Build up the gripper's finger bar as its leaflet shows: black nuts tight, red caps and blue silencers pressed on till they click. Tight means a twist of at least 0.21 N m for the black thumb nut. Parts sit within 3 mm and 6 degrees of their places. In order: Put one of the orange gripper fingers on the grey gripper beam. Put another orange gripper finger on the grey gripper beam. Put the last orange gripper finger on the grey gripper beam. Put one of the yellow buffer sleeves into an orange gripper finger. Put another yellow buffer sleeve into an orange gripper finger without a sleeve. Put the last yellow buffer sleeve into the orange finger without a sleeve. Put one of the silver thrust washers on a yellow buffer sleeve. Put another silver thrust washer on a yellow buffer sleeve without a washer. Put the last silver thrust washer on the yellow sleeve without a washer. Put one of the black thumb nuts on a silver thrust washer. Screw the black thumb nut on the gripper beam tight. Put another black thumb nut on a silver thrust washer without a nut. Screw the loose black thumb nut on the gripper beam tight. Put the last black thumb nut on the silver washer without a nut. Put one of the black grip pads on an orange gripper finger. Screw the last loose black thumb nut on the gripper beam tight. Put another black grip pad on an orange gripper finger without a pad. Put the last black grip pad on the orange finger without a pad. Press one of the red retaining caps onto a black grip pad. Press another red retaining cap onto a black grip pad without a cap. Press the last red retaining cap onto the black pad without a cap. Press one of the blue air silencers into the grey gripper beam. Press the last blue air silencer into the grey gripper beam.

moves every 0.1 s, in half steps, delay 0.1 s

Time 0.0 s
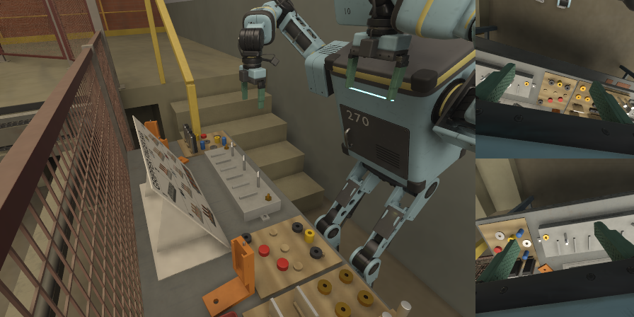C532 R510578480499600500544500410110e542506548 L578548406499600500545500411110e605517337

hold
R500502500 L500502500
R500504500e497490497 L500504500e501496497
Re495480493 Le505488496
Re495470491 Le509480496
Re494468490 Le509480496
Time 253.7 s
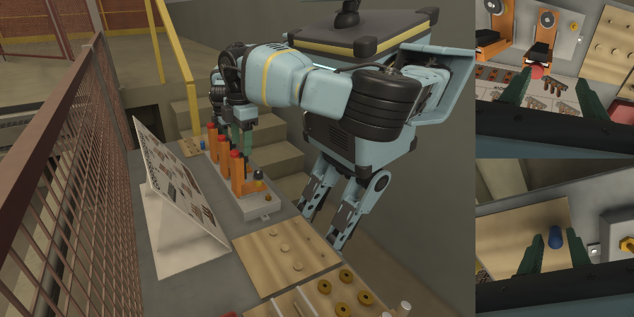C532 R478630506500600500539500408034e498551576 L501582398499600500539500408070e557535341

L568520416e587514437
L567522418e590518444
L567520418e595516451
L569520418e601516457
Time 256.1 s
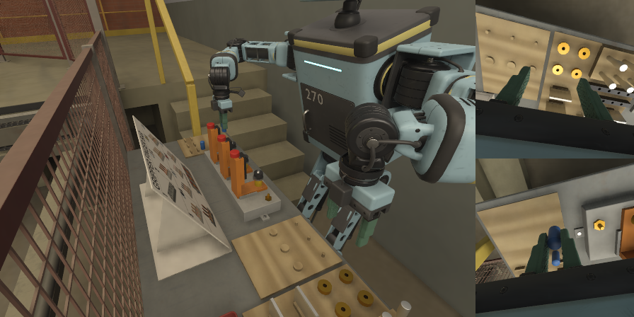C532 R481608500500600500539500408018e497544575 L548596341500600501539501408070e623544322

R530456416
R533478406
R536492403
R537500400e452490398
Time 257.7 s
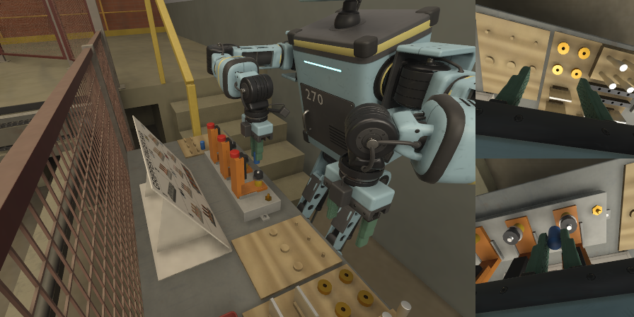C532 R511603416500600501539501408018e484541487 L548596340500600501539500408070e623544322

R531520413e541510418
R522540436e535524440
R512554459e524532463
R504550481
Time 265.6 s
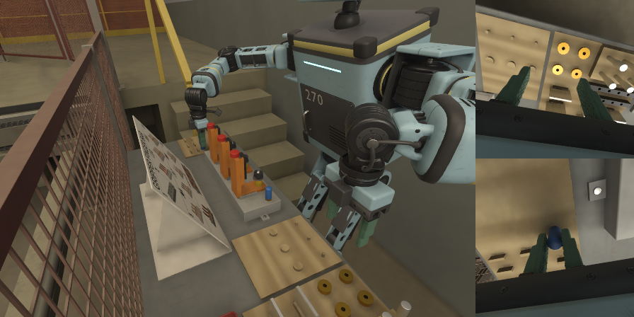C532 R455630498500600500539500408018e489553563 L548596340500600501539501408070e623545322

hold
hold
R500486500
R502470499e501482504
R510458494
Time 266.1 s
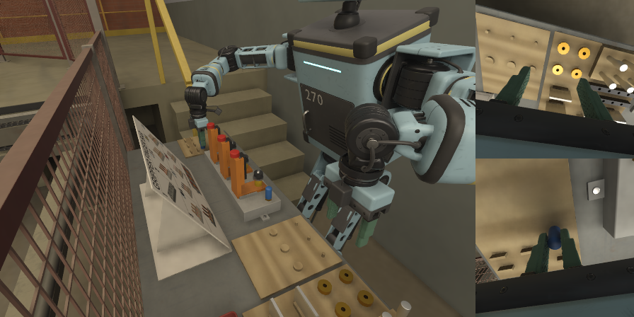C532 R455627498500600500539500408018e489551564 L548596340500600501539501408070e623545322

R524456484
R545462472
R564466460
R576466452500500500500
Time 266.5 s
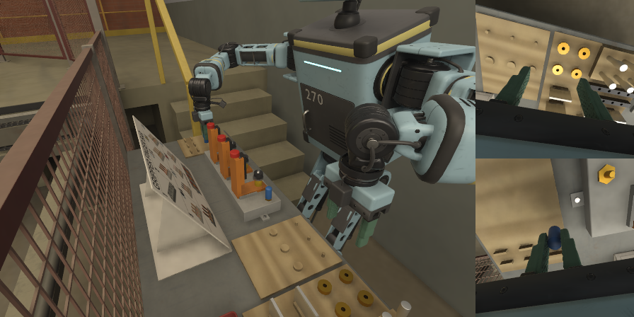C532 R464619492500600500539500408018e489548564 L548596340500600501539501408070e623544322

R576466452
R569472456e486486473
R557482463
R538500477
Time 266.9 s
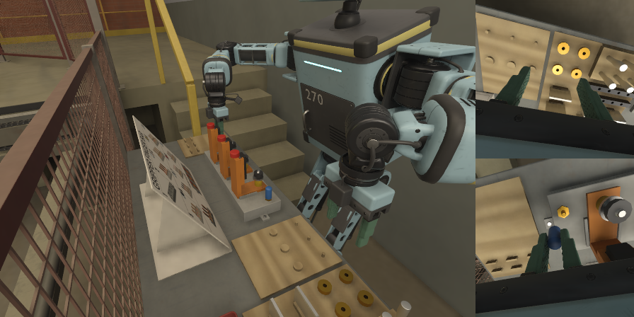C532 R479613483500600500539500408018e486546559 L548596340500600501539501408070e623544322

R519516488
R507514495
hold
hold
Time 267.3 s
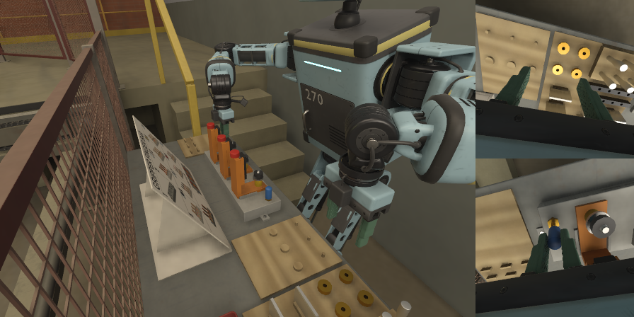C532 R482615481500600500539500408018e485547557 L548596340500600501539501408070e623544322

hold
R501504502
R503508503
R503508503
R503508503
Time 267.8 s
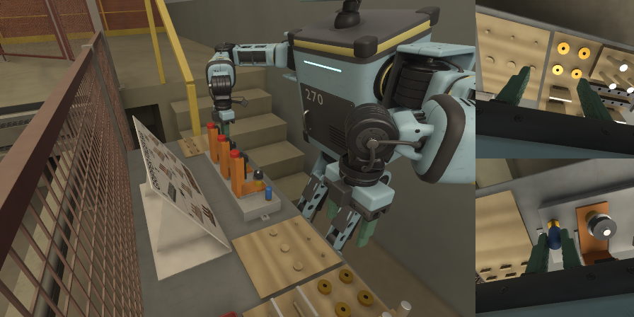C532 R482616482500600500539500408018e485548557 L548596340500600501539501408070e623544322

R503510501
R501512502
R500512500
R500512500
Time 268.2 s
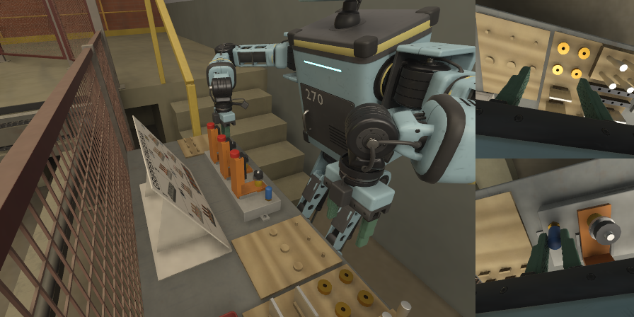C532 R482618482500600500539500408018e486549557 L548596340500600501539501408070e623544322

R500512500
R500510500
R500510500
R500512500
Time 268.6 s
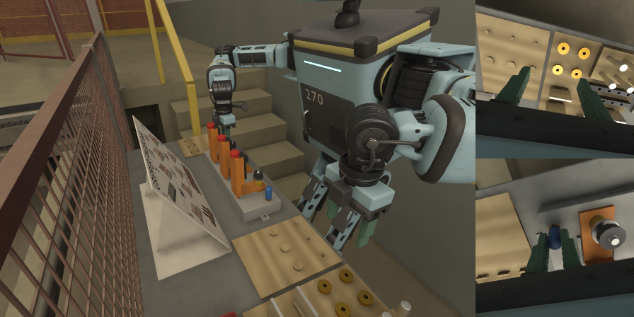C532 R482621482500600500539500408018e486550557 L548596340500600501539501408070e623544322

R500510500
R500498500
hold
hold
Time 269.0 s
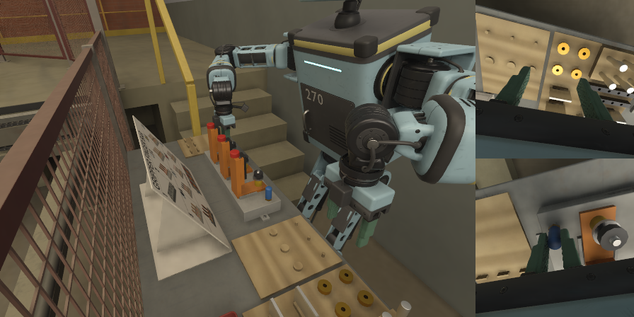C532 R482621482500600500539500408018e486550557 L548596340500600501539501408070e623544322

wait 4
R499496498
hold
hold
R499498498500500500514
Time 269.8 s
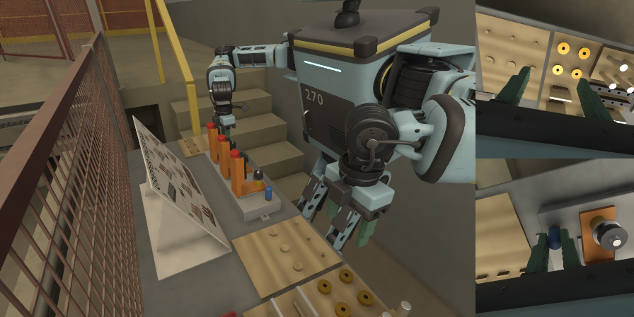C532 R482621482500600500539500408018e485550557 L548596340500600501539501408070e623544322

hold
R500500500
hold
hold
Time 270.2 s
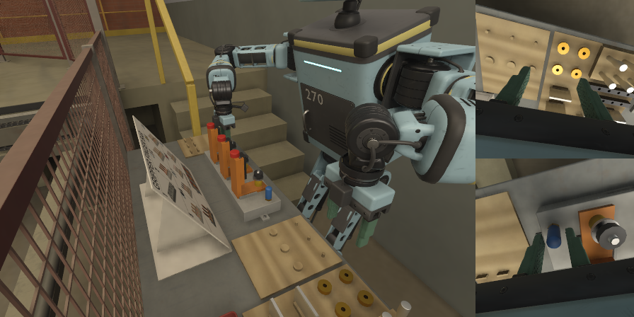C532 R482621482500600500539500408032e485550557 L548596340500600501539501408070e623544322

hold
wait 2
R502476499
R500450500
R500422500
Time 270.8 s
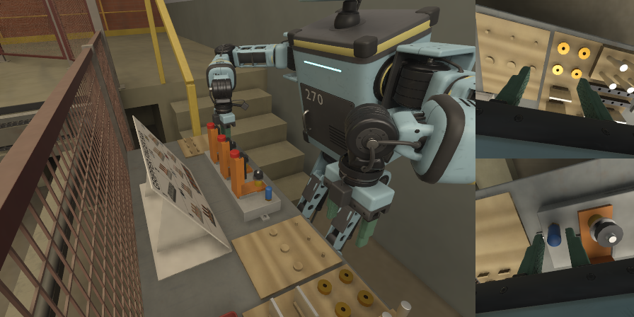C532 R482615482500600500539500408032e486548558 L548596340500600501539501408070e623544322

R501402502
R500392504e505450509
R498390507e507448508
R494392513501500502500e510454509
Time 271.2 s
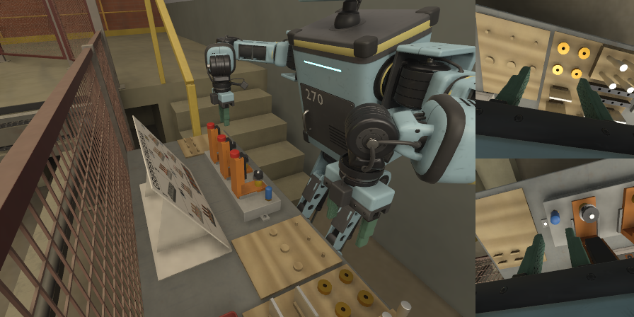C532 R482593482500600500539500408032e487538559 L548596340500600501539501408070e623544322

R490394519e511460513
R490408523e512468515
R490430525502500499538e512476515
R491464521
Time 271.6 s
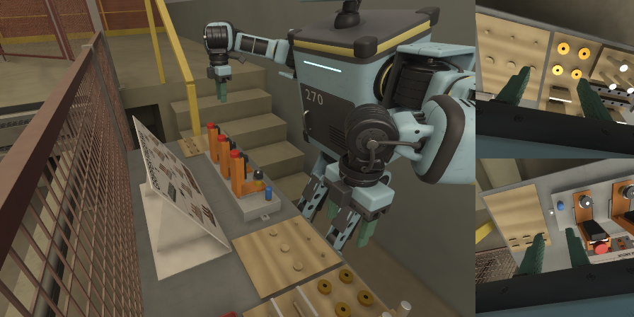C532 R480573487499600500539500408038e490531563 L548596340500600501539501408070e623544322

R492498514
hold
R499504503
hold
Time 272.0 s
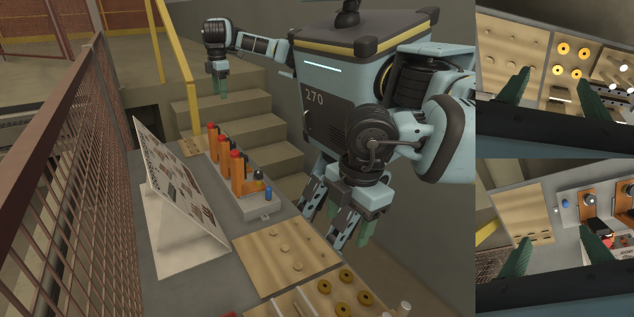C532 R479572489500600500539500408070e490531564 L548596340500600501539501408070e623544322

hold
hold
hold
hold
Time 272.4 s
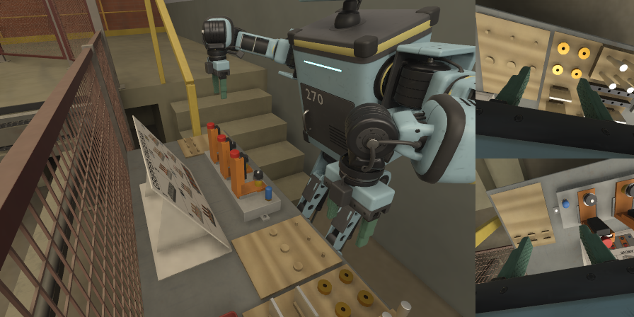C532 R479573489500600500539500408070e490531564 L548596340500600501539501408070e623544322

hold
hold
hold
hold
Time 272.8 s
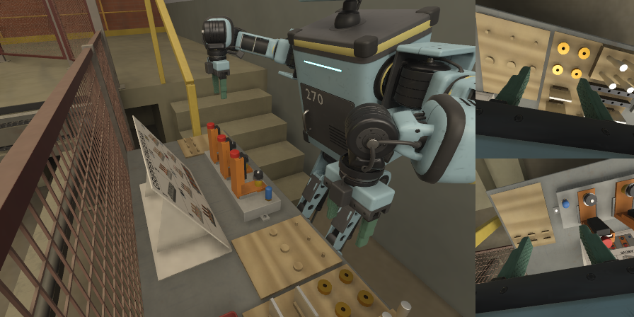C532 R479573489500600500539500408070e490531564 L548596340500600501539501408070e623544322

done
